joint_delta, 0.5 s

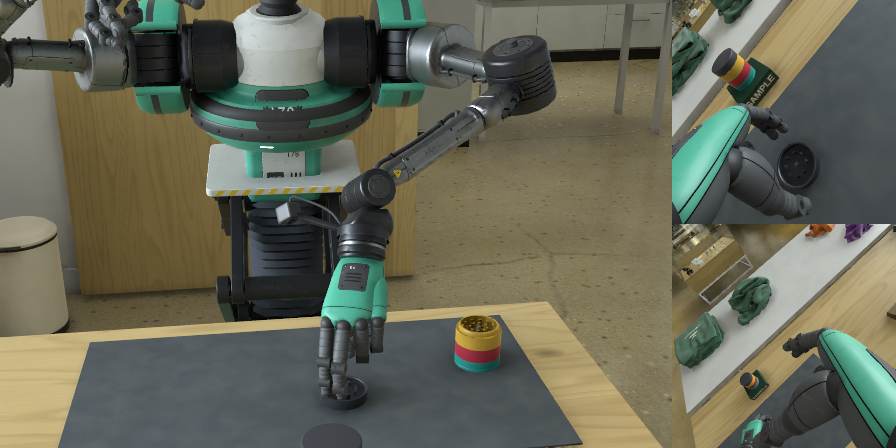R joints 109 59 -52 125 -109 95 -46, 491 -150 455, 55 65 -52, 65 -73 -22, 96, tips 15 -12 123, 24 105 124, 6 106 125, -10 40 66, -22 39 60. L joints 104 30 -111 88 61 -47 58, 618 57 41, 0 1 -100, -96 28 0, 81, tips 15 1 124, 24 -95 125, 6 -95 125, -10 -40 66, -21 -39 59. Torso joints 202. Camera 1527 -17 590, -93 7 -36, 8 100 -1

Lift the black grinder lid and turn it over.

Rt500500500i500500500m499500500r500500500l500500500 L475489498475482517503491t500495500i499506500m500506500r500500500l500500499
